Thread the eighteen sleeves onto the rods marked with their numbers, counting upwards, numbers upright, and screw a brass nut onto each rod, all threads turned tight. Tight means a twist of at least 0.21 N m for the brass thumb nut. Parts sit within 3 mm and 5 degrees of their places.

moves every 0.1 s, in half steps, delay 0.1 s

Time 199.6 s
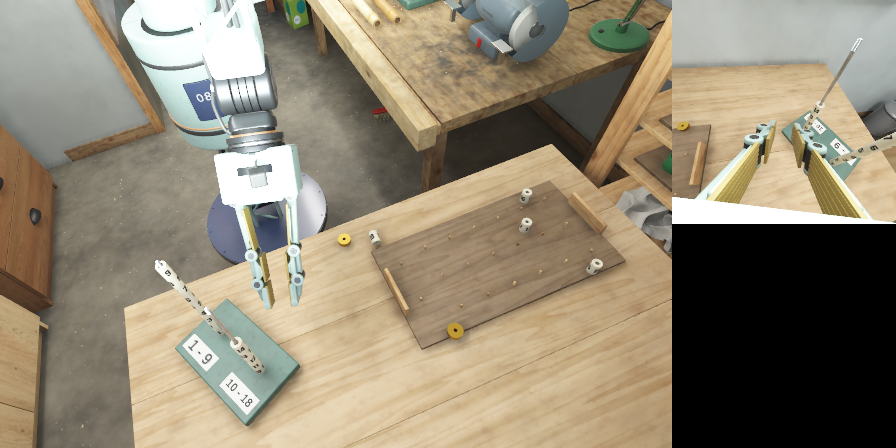C554 R465656331506574433400499491032e464476386

R607508517500482498500
R607508517500480498500
R607508517502478499500
R603508516502478499500
R605508515500476498500
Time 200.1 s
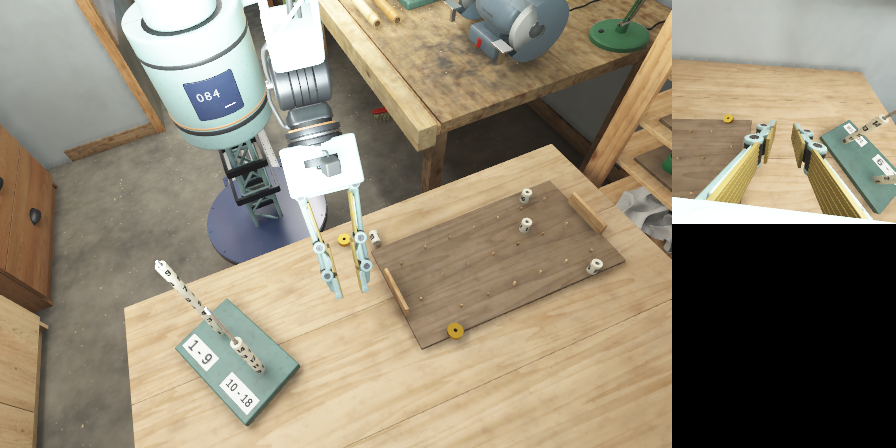C554 R494659336516574435403499474032e479478395

R607508515501476496500
R605508517501476496500
R605508517501474496500
R605508517500474498500
R605508515502474499500
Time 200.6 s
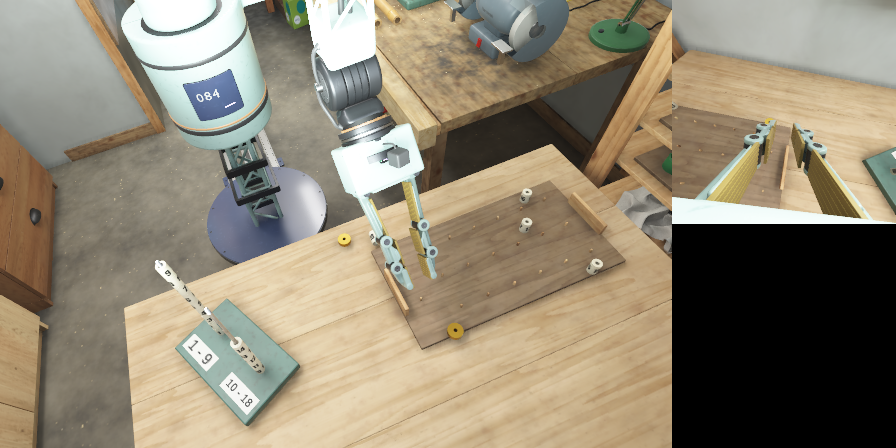C554 R520661340528574439410499457032e488481400

R607506515501476496500
R605506515501476496500
R605508517501476496500
R603508516502476499500
R605508517502476499500
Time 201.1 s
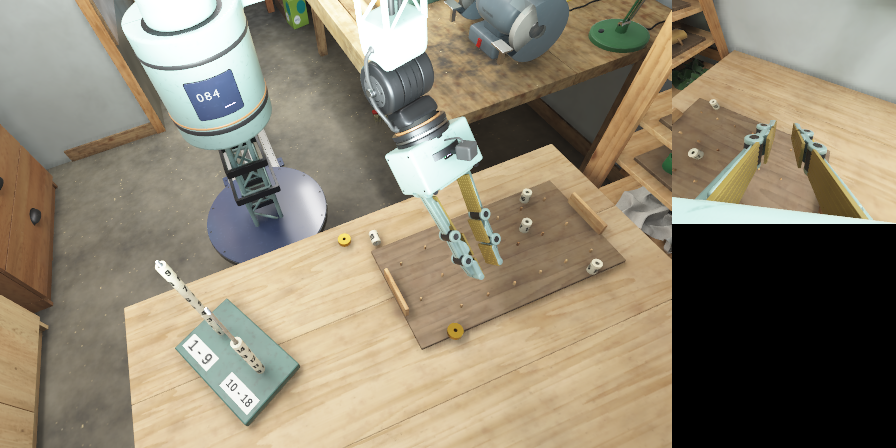C554 R549663344540574446421499439032e498485406

R605508517501478496500
R603508514501478496500
R603508514501480496500
R603508516501482496500
R605512517500482498500
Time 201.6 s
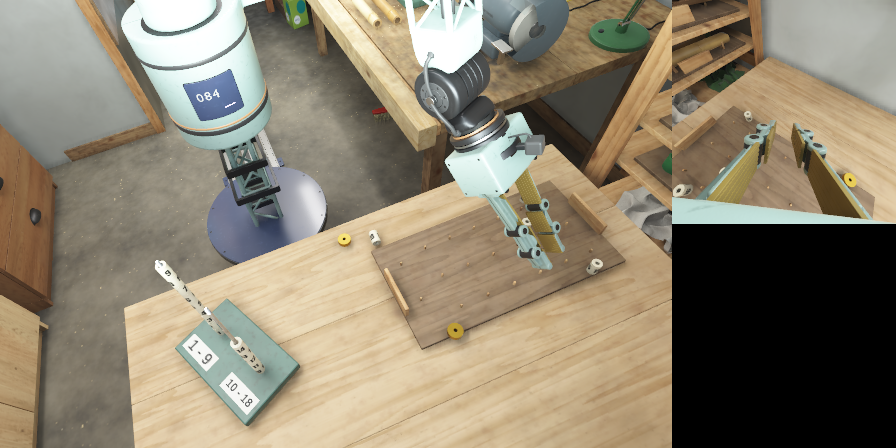C554 R578666349549575455433499426032e506491411

R602516514500484498500
R592526512501486496500
R578534510501490496500
R552536506
R528532503499496498500
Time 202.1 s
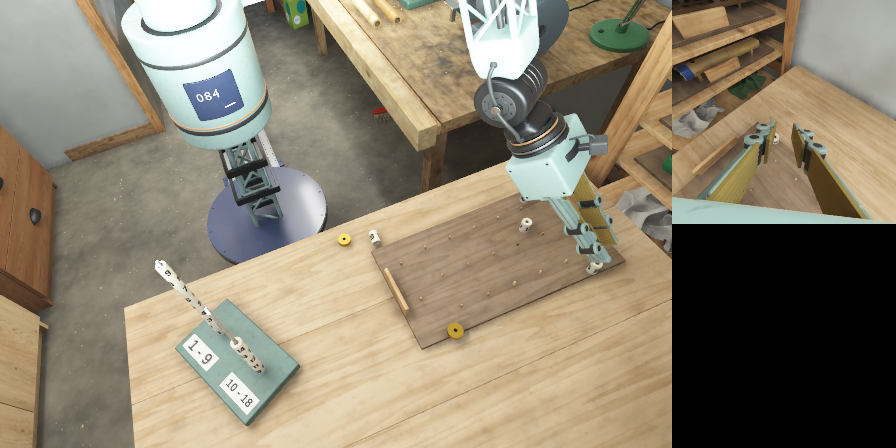C554 R604672353554575462443500418032e516501414

R506522499
R500510498
hold
R499502498500500498500
hold
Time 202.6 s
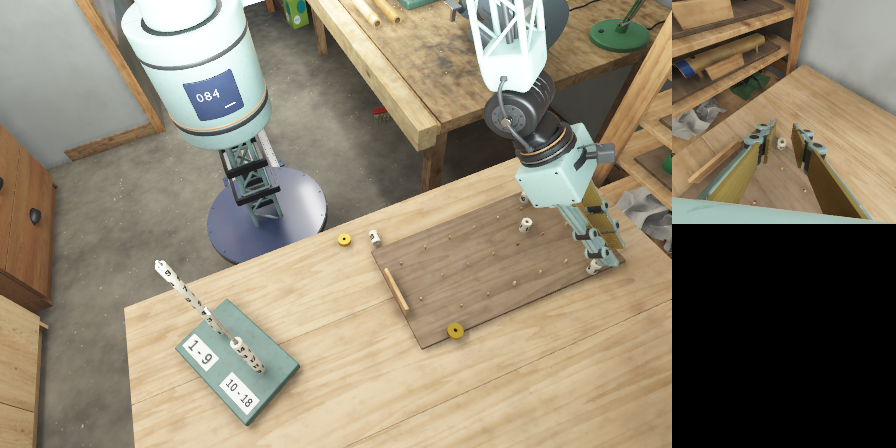C554 R608676354555575462444500417032e519507414

hold
hold
R498506500
R498516500
R500532500
